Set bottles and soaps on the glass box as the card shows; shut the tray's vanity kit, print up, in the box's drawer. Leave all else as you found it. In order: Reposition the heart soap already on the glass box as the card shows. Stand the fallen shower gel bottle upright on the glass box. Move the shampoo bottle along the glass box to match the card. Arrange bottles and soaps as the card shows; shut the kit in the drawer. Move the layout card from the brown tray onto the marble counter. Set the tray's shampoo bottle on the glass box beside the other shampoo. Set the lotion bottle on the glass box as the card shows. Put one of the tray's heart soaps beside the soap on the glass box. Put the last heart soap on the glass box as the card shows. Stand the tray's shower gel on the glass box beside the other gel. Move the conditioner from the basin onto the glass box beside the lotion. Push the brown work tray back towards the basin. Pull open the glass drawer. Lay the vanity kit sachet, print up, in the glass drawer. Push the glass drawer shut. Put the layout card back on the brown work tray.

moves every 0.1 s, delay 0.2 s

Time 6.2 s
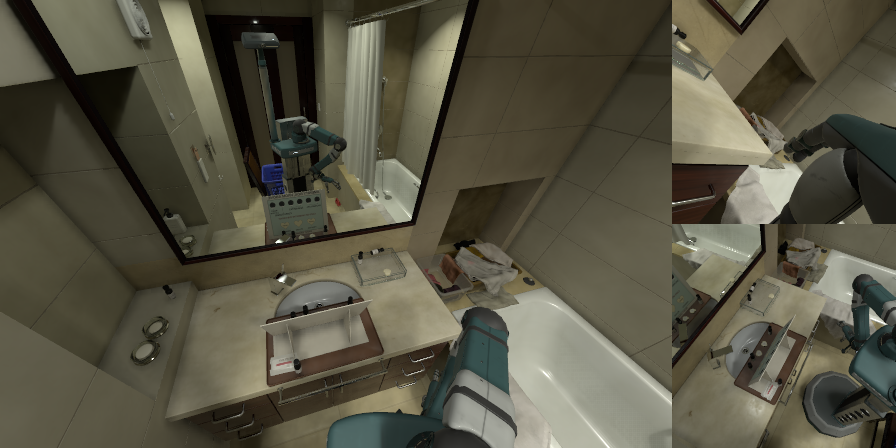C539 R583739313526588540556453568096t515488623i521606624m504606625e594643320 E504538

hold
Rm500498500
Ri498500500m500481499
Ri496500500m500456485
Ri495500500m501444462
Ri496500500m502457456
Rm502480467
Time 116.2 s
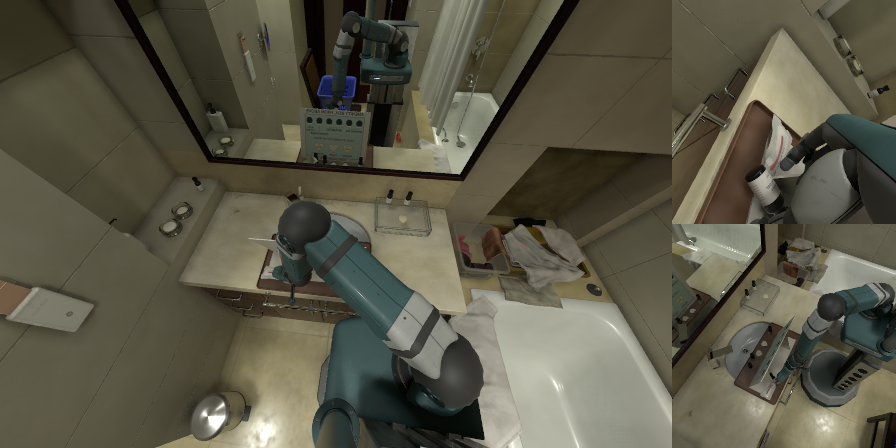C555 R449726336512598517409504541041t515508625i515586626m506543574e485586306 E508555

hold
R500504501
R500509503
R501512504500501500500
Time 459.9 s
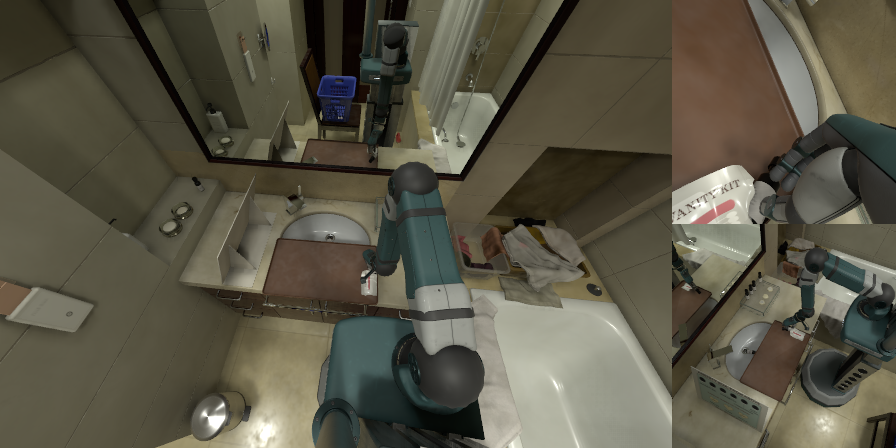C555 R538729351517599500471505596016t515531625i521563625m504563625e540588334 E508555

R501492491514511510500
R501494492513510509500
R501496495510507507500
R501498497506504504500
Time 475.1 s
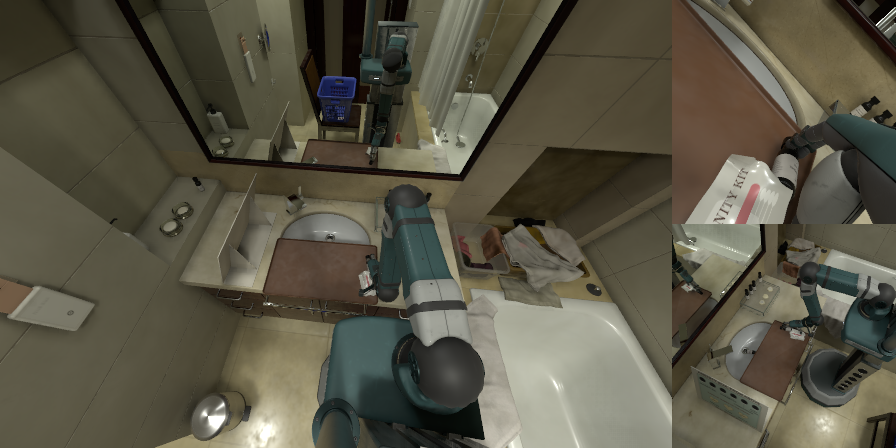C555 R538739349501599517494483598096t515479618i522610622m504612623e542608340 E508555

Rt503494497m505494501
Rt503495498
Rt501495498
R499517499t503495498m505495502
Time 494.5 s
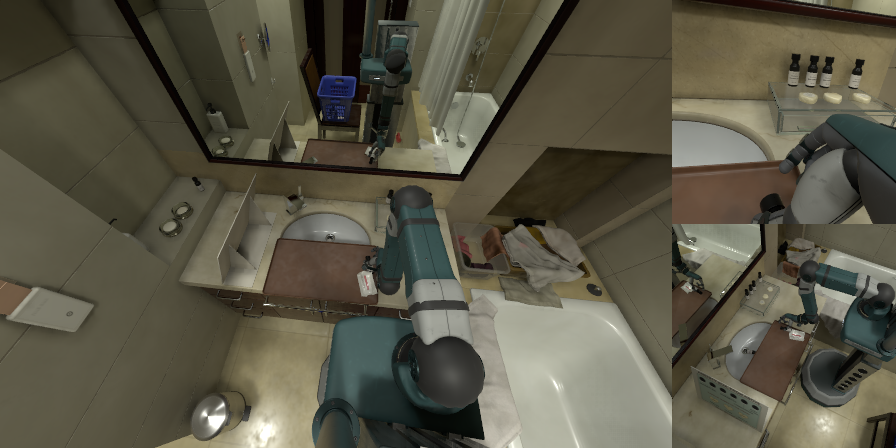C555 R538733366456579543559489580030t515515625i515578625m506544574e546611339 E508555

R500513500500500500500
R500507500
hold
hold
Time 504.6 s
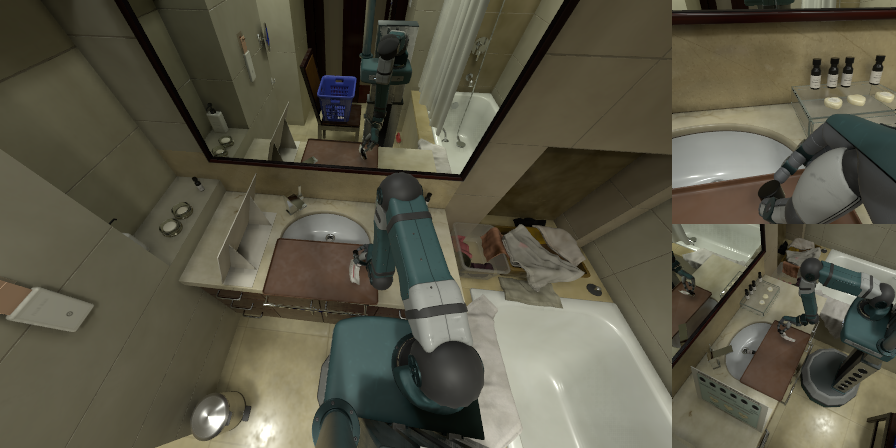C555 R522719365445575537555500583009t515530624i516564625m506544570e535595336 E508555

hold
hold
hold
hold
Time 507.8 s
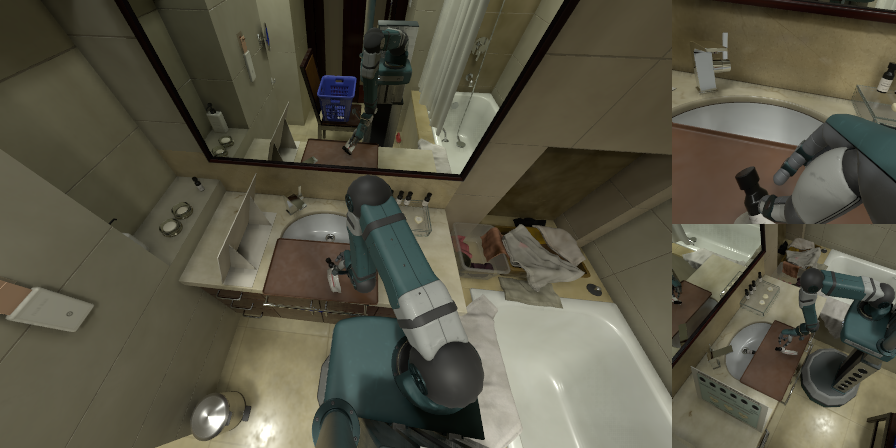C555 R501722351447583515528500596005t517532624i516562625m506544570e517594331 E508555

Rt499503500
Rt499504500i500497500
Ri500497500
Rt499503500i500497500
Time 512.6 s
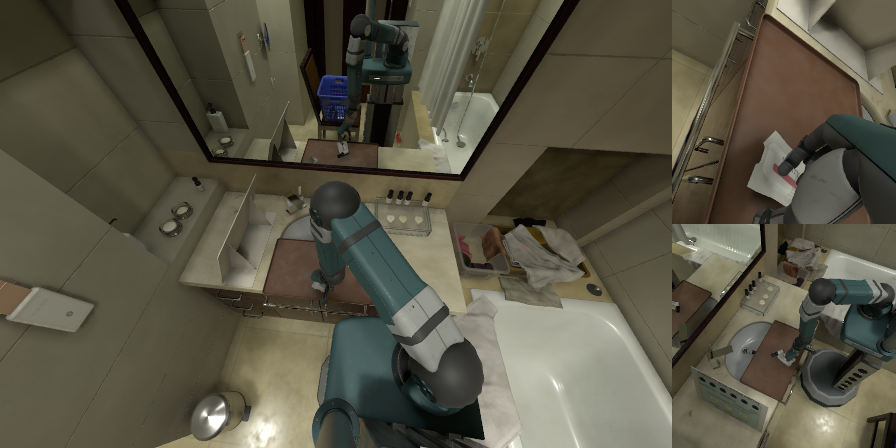C555 R489734331530595495423528557025t515519625i515575626m507544574e498587319 E508555

hold
hold
hold
hold
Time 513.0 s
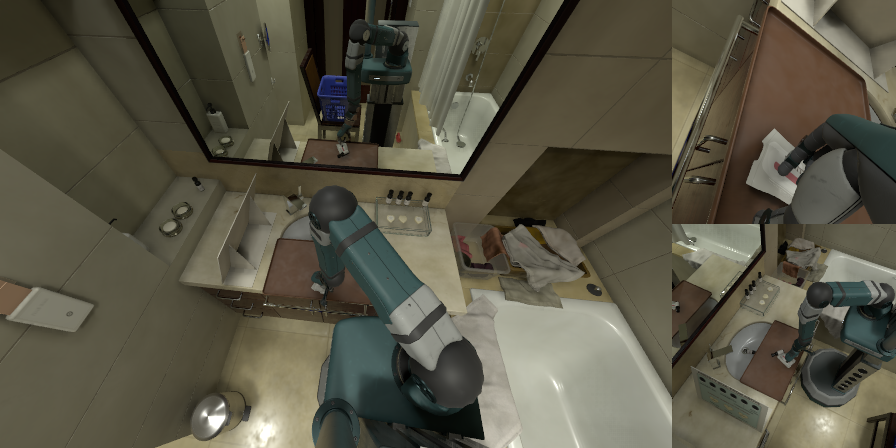C555 R489736331530595495423528557025t515519625i515575626m507544574e498590319 E508555

hold
R501500500
hold
hold
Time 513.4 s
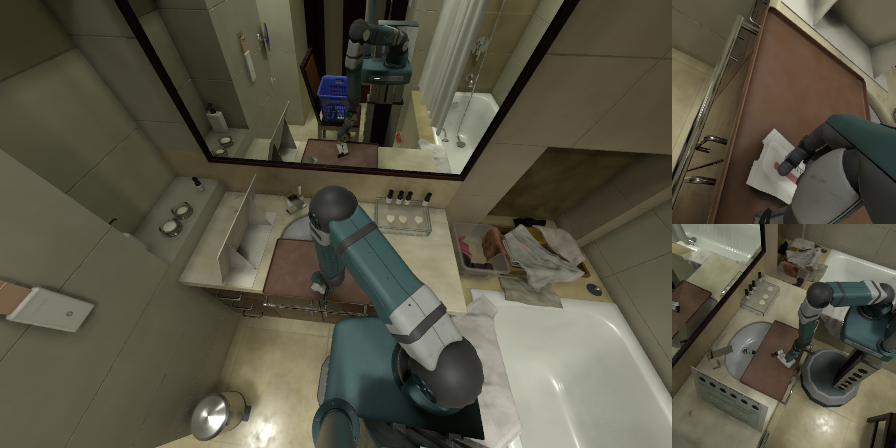C555 R489736331530595495423527557025t515519625i515575626m507544574e498590319 E508555

hold
hold
hold
R500501500
R500502500
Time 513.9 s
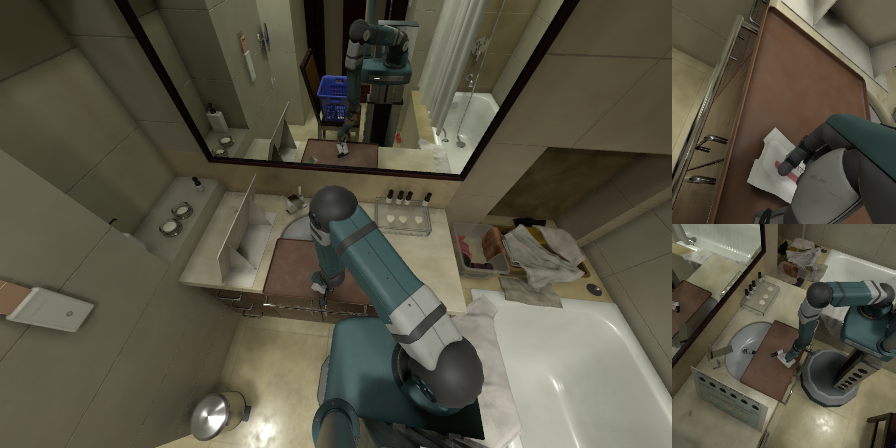C555 R489736331530595495423528557025t515519625i515575626m507544574e498590319 E508555

hold
hold
hold
hold
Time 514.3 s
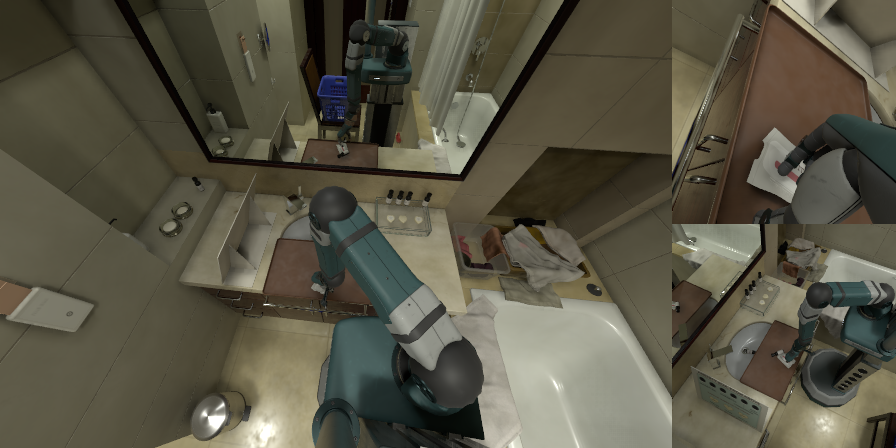C555 R489737331530595495423528557025t515519625i515575626m507544574e498590319 E508555

R500501500
R500504500
R500505500
hold
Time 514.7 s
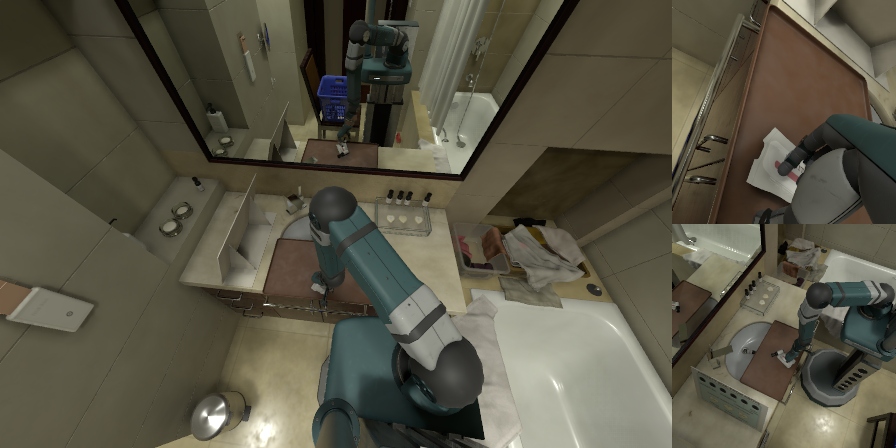C555 R489738331530595495423527557025t515519625i515574626m507544574e498591320 E508555

R501502499i500502500
hold
Ri500503500
hold
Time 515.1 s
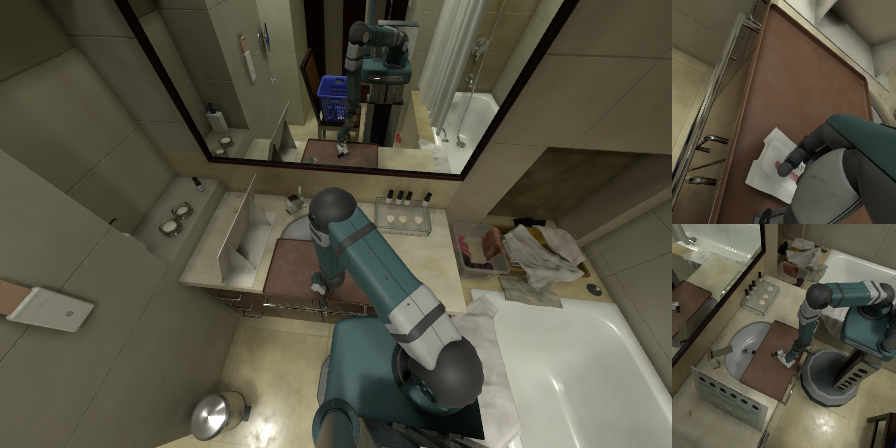C555 R489738331530595495423527557025t515519625i515574625m507544574e497591320 E508555

Ri500503500
Ri500503500
hold
R502501500i500504500
R506501498500501500500
R510502497500502500500
R512502497499502499500i500502501
R513502498499502499500i500500501
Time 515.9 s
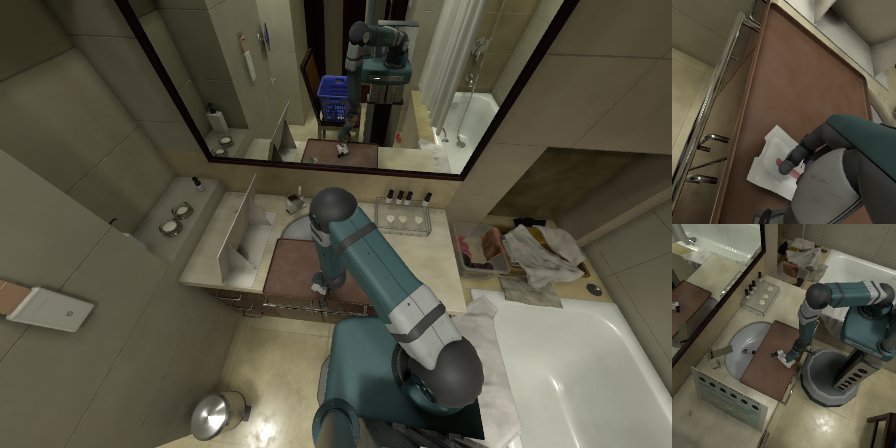C555 R490738330529595495423526558027t515519625i515578625m507544574e498591320 E508555

R514502498499502499500i500497501
R515503499499503499500i500495500
R515503499499503499500
R515503500499503499500i500494500
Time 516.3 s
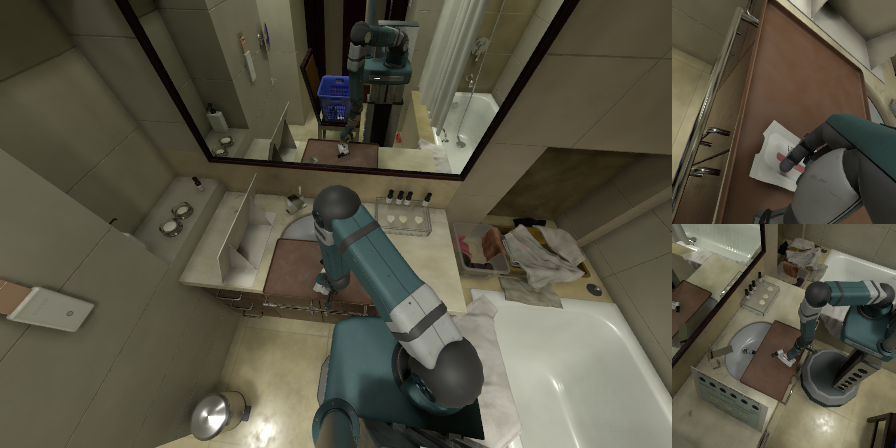C555 R494738329529595494425526561028t515519625i515580626m507544574e500591321 E508555

R514502501499503499500i500495500
R514502501499503499500i500496500
R514502502499503499500i500497500
R514502502499504499500
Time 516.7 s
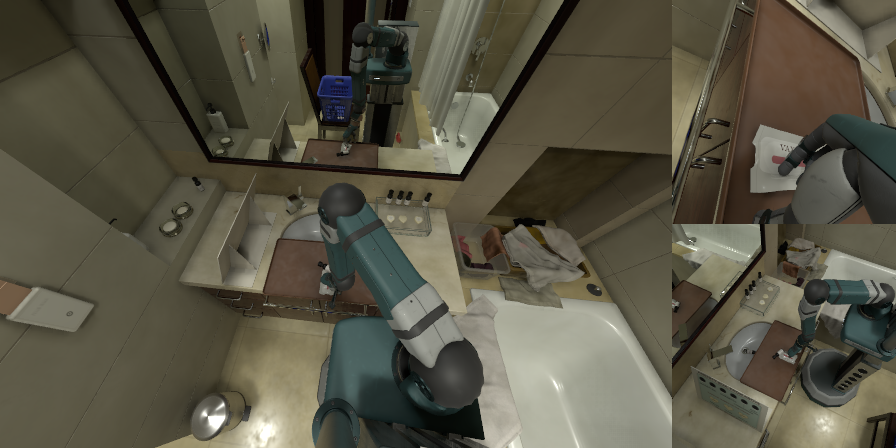C555 R499738329529595493428527564025t515519625i515575626m507544574e503592323 E508555

R513502503500504500500
R513502504500503500500
R512502504500503499500i500500499
R512502505499504499500i500501500
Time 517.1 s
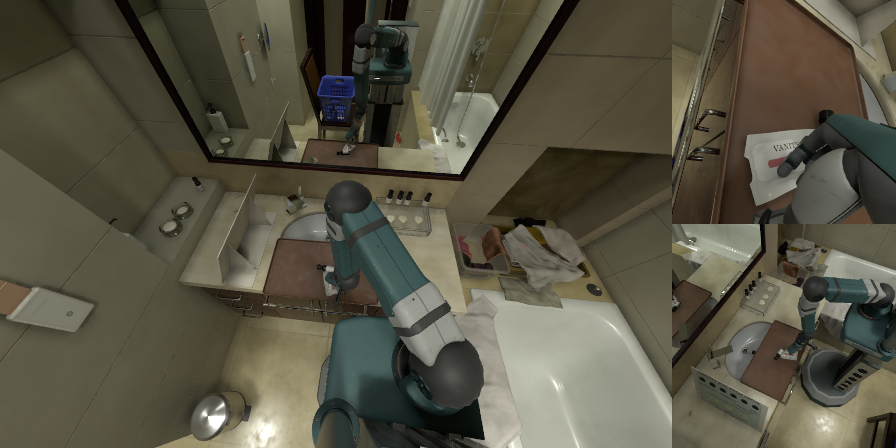C555 R503738330529595492431527567024t515519625i515573626m507544574e506592326 E508555

R512502506499504500500i500502500
R511502506500504500500i499503500
R511502507500503500500i499504500
R511502508500503499500
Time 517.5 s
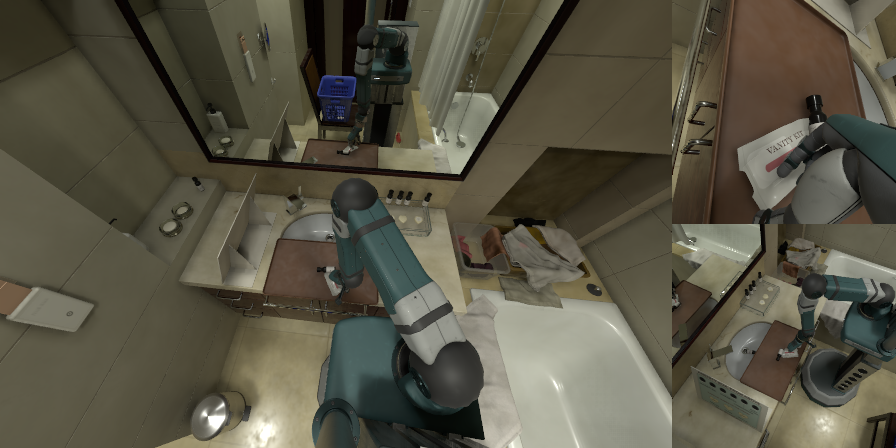C555 R507738332528595490434527570024t515519625i516572625m507544574e510592327 E508555

R511502508500503499500i499505501
R510502507500503500500
Ri499506501
hold
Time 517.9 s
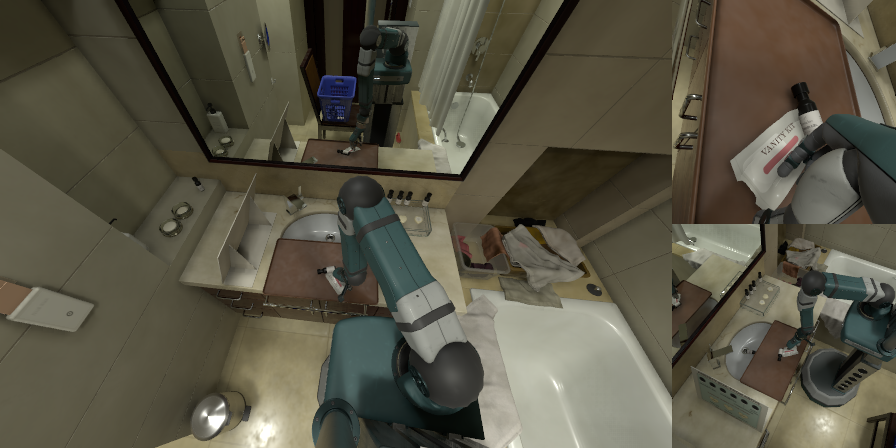C555 R510738335528595489437527573024t515519625i515573625m507544574e513592329 E508555

Ri499506501
Ri498507501
hold
Ri498508501
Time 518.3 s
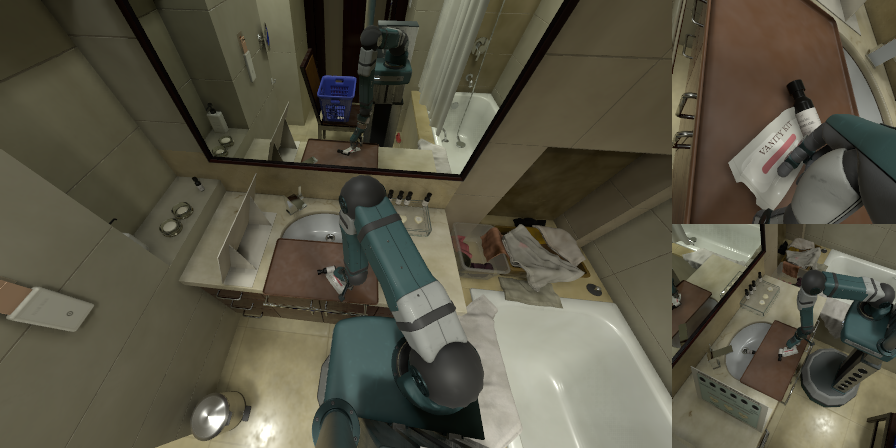C555 R510738335528595489437527573024t515519625i515573625m507544574e513592329 E508555

R500499501
R501494501
R503490502499501500500i500507500
R503484501501503501500i501499500
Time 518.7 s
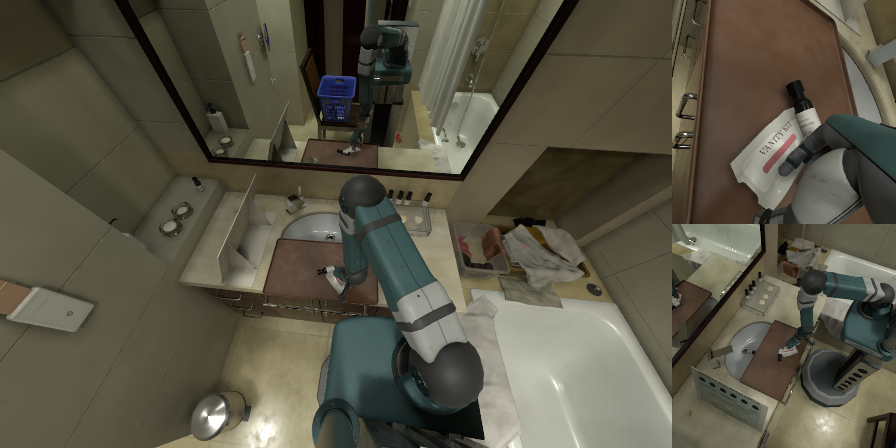C555 R510736335528595489438527573028t515519625i514580626m507544574e514591328 E508555

R501480500504506504500i501496500
R499483501507510508500i501495500
R498488501509514511500
R497491501510515513500i500498499
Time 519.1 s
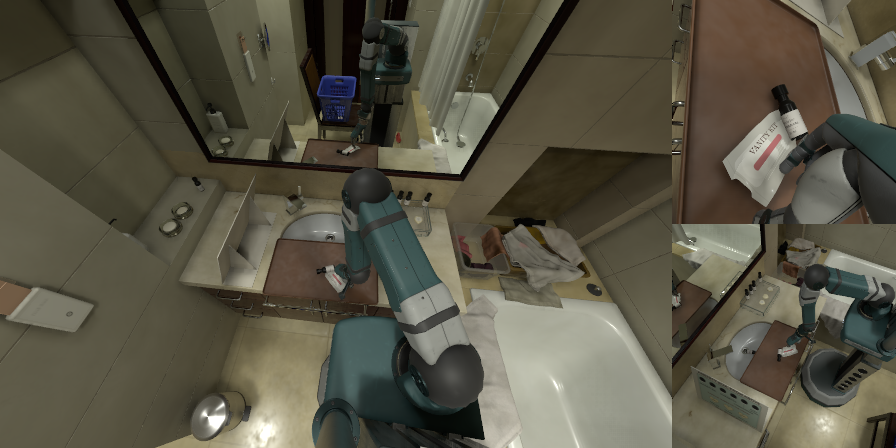C555 R510730336521597492443519580027t515519625i515577626m507544574e515585327 E508555

R497492501510515515500
R497492501510514515500
R498493501509512513500
R498495500506508510500
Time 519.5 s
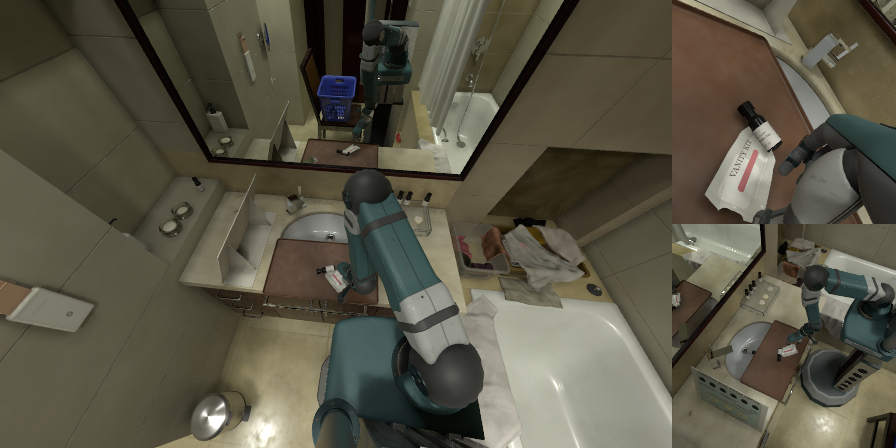C555 R508726337500600504460497592026t515519625i515575625m507544574e515589329 E508555

R499497500504506507500
R499498500503503504500
R500500500
R500501500500500500500
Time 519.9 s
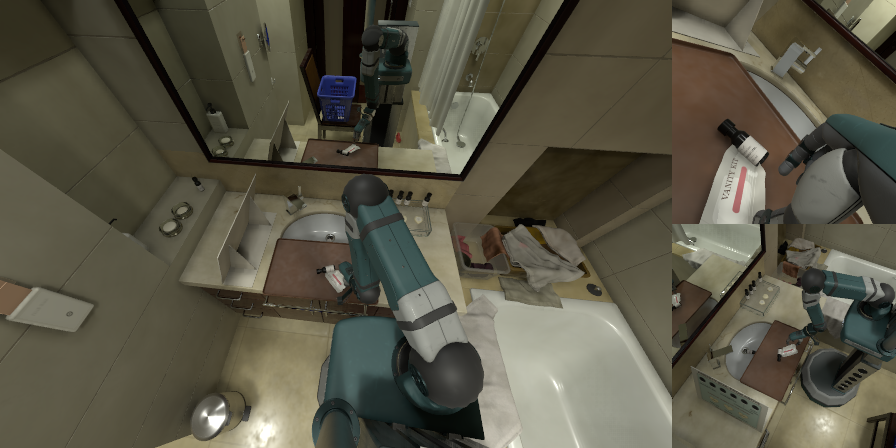C555 R507724337489599511470486594026t515519625i515575625m507544574e515592330 E508555

hold
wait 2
Rt500493501i500509500m499501505
Rt499476500i502527496m498510522
Rt499460492i504542489m497544540
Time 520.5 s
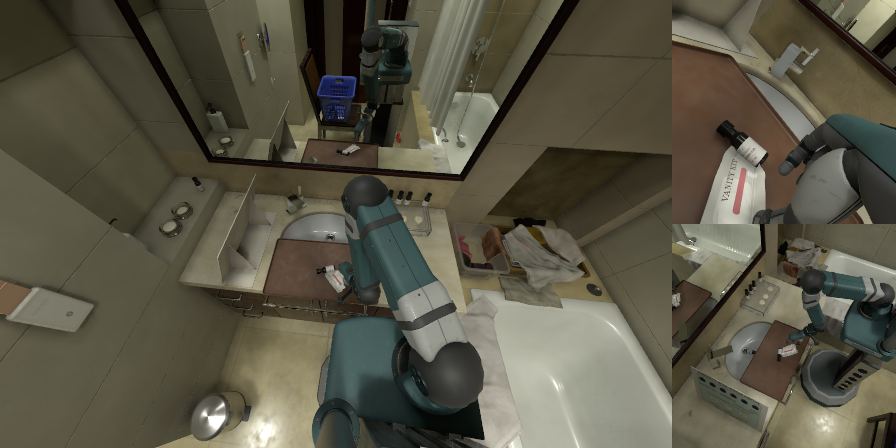C555 R507725337489599511470486594027t515518625i515577625m506544575e515592330 E508555

Rt500456485i506540486m498577531
Rt499467483i505530485m498577512
Rt500481486i503516490m502550494
Rt501492493m501520493
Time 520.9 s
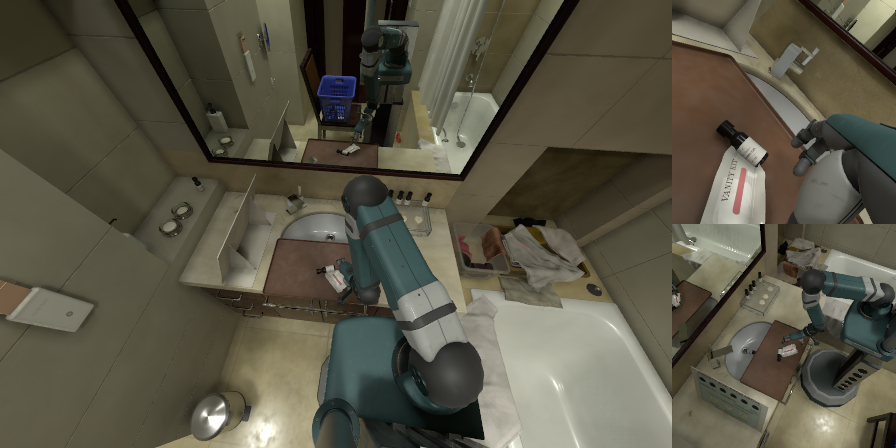C555 R507725337489599511470486594096t514472614i520622612m503611615e515592330 E508555

Rt501497496
Rt501503503i500494505m500495505
R499502501501498498500t500512509i500488510m500488510
R497504503501495496500i500488510m500487510
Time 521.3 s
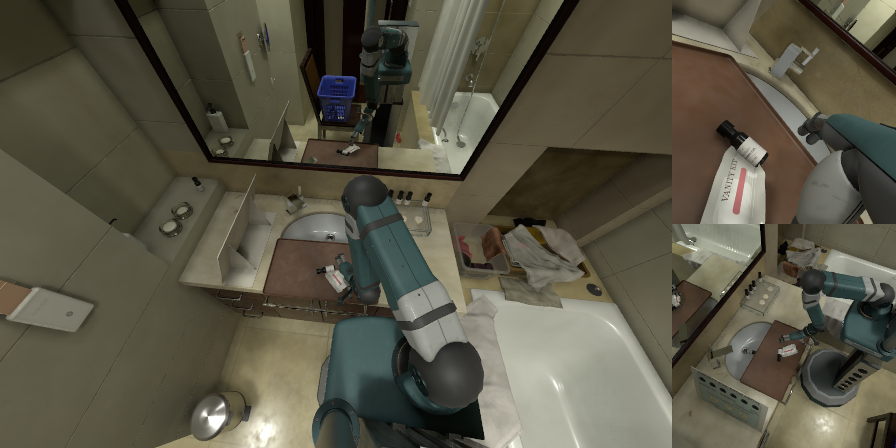C555 R507725337489599511470486594096t515464607i521629608m504629609e515592330 E508555

R494507505501492494500t500510507i500488509m500487509
R492508507502490493500t501506504i500487508m500487508
R492510507503489492500t500504502i500486507m500488506
R492510507502489492500t500504502i500486505m500487503
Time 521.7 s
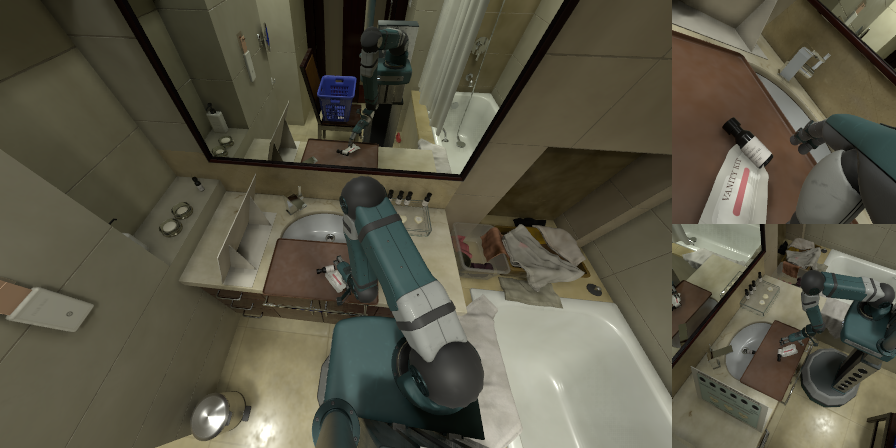C555 R505727339496599512459487590096t515477617i521614620m504613622e513593329 E508555

R494508505502491493500t500505503i500488503m500488502
R496505503501494496500t500507504i500491501m500488500
R497502502501497498500t500508504i500487500m500487500
Rt500512504i500488500m500488500
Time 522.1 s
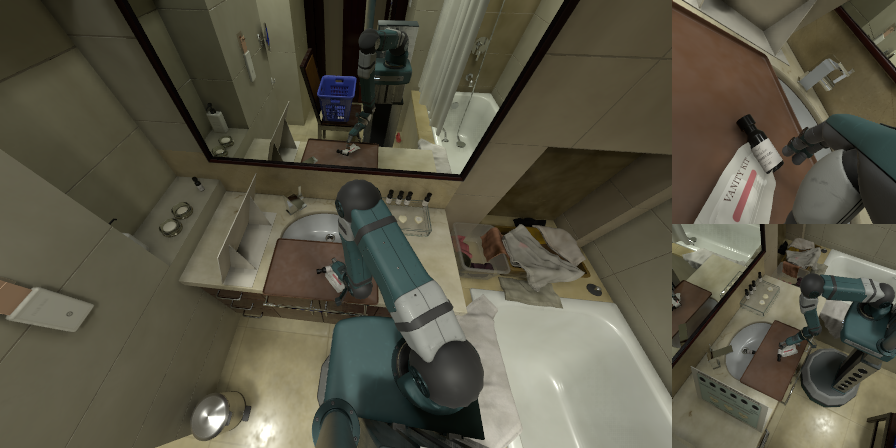C555 R503731341504599515446489584096t515483621i521598625m504598625e511595329 E508555

R500500500t500512502i500488500m500488500
Rt500509501i500487500m500488500
Rt500513500i500494500m500490500
Rt500513500i500495500m500495500
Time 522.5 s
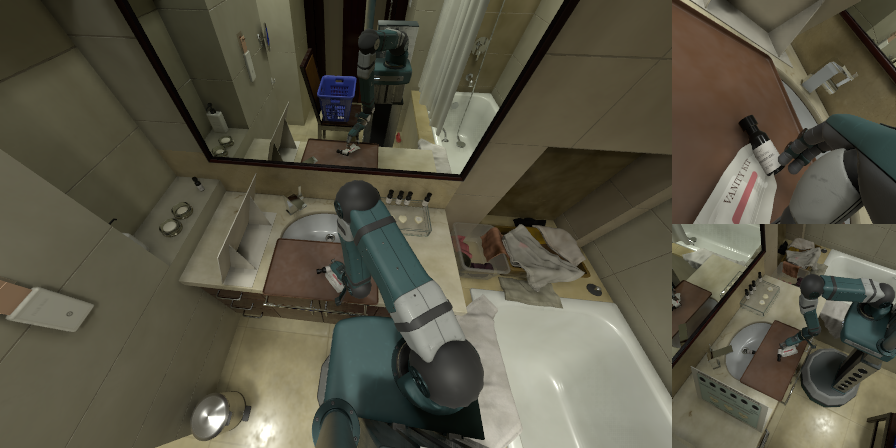C555 R502731342504599516446489583071t515496624i521583625m504583625e511595329 E508555

Rt500513500i500497500m500497500
Rt500513500
Rt500504500i500497500m500497500
Rt501514499i500489499m500494499
